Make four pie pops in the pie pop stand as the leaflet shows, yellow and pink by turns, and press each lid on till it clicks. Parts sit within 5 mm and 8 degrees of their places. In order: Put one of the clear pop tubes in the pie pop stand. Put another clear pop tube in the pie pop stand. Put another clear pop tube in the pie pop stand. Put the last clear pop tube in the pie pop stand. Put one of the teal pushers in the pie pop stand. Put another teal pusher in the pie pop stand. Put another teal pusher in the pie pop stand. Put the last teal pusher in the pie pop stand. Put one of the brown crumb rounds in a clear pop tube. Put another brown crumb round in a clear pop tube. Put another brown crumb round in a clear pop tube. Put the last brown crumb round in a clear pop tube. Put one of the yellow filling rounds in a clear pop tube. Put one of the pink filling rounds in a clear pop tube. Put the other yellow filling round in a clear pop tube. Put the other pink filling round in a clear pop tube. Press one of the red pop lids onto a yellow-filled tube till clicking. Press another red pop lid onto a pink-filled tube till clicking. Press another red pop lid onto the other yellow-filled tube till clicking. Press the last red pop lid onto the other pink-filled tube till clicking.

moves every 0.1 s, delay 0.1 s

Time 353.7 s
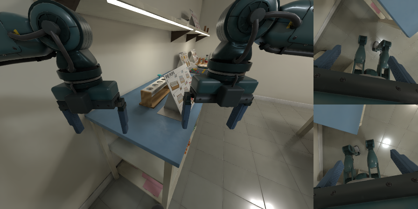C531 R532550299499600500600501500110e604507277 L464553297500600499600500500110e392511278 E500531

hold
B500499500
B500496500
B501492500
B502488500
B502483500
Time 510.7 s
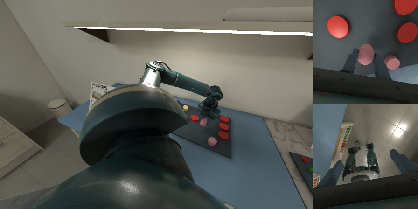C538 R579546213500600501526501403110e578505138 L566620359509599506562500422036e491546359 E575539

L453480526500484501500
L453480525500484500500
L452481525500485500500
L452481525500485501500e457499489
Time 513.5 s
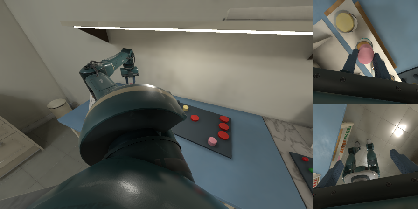C538 R579546213500600501526501403110e577504138 L454595421496599510593500537035e440544342 E575539

L498506497499500497500
L498512497499500497500
L499517499
L500515500
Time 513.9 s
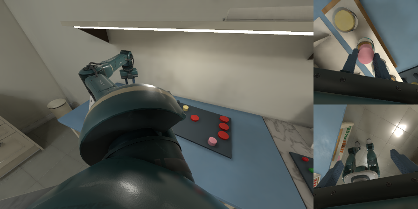C538 R579546213500600501526501403110e577504138 L453600420500600509593497538035e439546341 E575539

L500508500500500500521
L500503500
hold
hold
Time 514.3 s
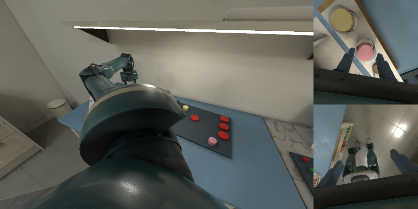C538 R579546213500600501526501403110e577504138 L453602420500600509593497538056e440546341 E575539

hold
hold
L500493500
L503486500
L517482498500501500500
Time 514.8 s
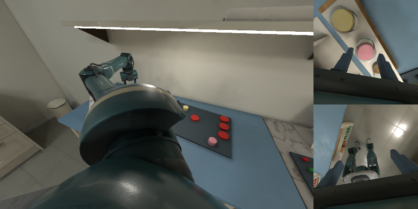C538 R579546213500600501526501403110e577504138 L453600420500600509593497538056e440545341 E575539

L533484495500503500500e503497503
L547490494500507500500e506500505
L553497493500510500500e509502507
L556501492500511501500e512501509
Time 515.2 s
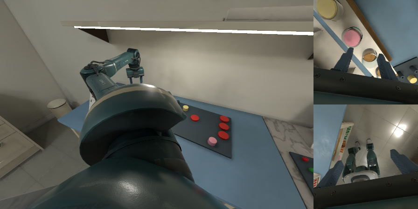C538 R579546213500600501526501403110e577504138 L470595418500600509596497529056e442545343 E575539

L556502492500512501500e515499511
L556502492500512500500e518498513
L556503492500512500500e520499513
L555504493500512500500e523499514
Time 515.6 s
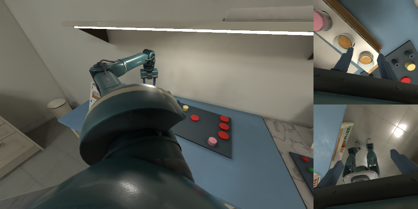C538 R579546213500600501526501403110e577504138 L494596414500600509599498513056e449544348 E575539

L555505493500512500500e526499514
L554510492500512500500e527499514
L553516492500512500500
L550522493500511500500
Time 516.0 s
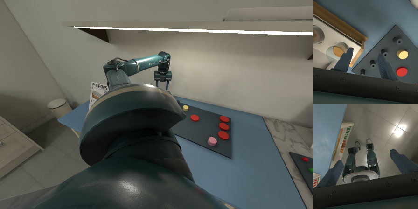C538 R579546213500600501526501403110e577504138 L519601410501600509600499493056e460544354 E575539

L548526493500510500500
L547530493500510500500
L547531493500510500500
L546531493500511500500
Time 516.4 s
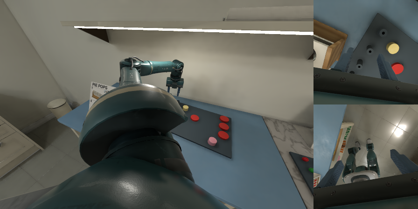C538 R579546213500600501526501403110e577504138 L536611407502600509598500481056e475544358 E575539

L545531493501510500500
L542530494501510500500
L539527494500509500500
L529519496500506500500e532503499
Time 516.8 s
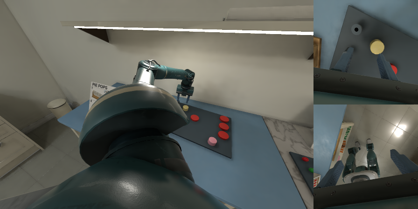C538 R579546213500600501526501403110e577504138 L554624405503600509595500467056e492547359 E575539

L518512497500504499500e520501499
L508504499e506500499
Le501502500
hold
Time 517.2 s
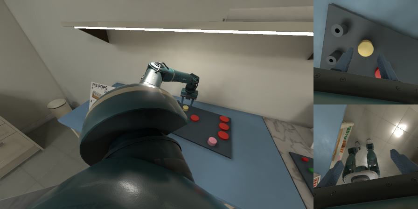C538 R579546213500600501526501403110e577504138 L559627404504600509593500464056e498548359 E575539

hold
L500506501500500500497
L501513502500500500496
L501520502500500500497
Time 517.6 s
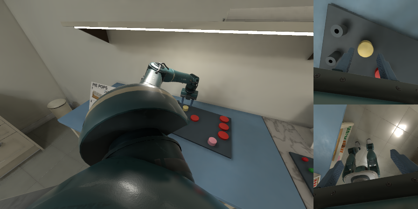C538 R579546213500600501526501403110e578504138 L559629404504600509593499464052e499549359 E575539

L500522501
L499517500500500500497
L500509500
L500503500501500500497
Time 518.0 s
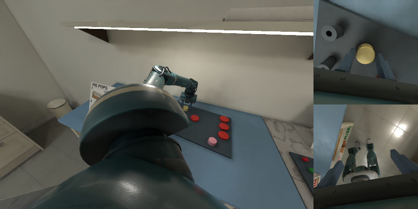C538 R579546213500600501526501403110e577504138 L559636405504600509593499464047e501552358 E575539

hold
L500500500500500500497
hold
L500500500500500500497
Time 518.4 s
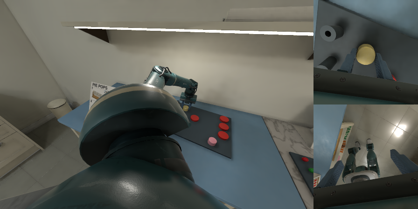C538 R579546213500600501526501403110e577504138 L559637405504599509593500464042e501552358 E575539

hold
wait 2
L500499500500500500497
hold
L500500500
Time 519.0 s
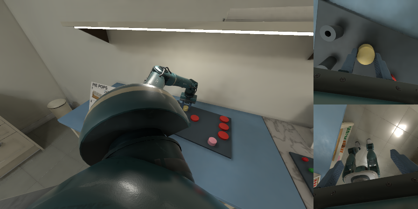C538 R579546213500600501526501403110e577504138 L559636404504599509593500464038e501552358 E575539

hold
L500500500500500500497
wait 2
L500498500
L500495500
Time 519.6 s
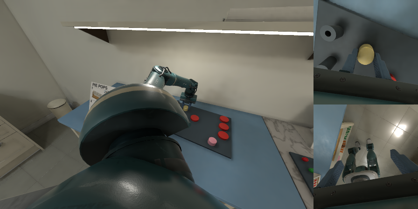C538 R579546213500600501526501403110e577504138 L559636404504599509593500464036e501552358 E575539

L498487501
L494477501
L482468502500499500497
L468463503500497500496
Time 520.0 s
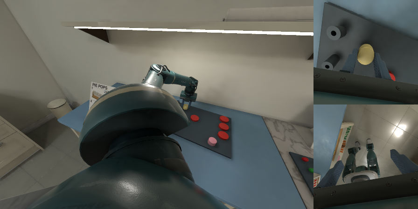C538 R579546213500600501526501403110e577504138 L557630405504599510593500464036e495548359 E575539

L458463504500495500508
L455465504500494500500
L454467504500493501508
L454468504499492501500
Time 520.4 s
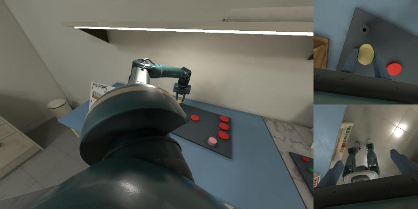C538 R579546213500600501526501403110e578504138 L540615406504599510596500471035e475544358 E575539

L454468504499492500500
L454468505500492500500e464501488
L453469504500492501500e468504487
L451472504500492501500e469504487
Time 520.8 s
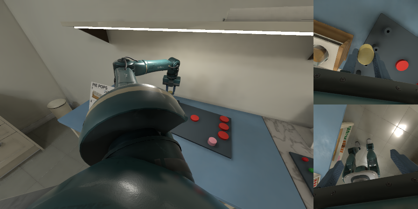C538 R579546213500600501526501403110e577504138 L521601408502599510598500482035e460544354 E575539

L449479504500491500500e470502486
L446486505500491500500e471503484
L444493505500491500500e473504484
L444499505500491501500
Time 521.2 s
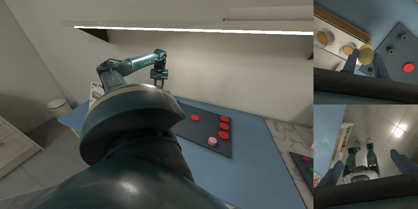C538 R579546213500600501526501403110e577504138 L499593410501599510600499494035e447545347 E575539

L446503505500491501500
L452504504500492500500
L464503503500494500500
L477502502500496500500e493503494
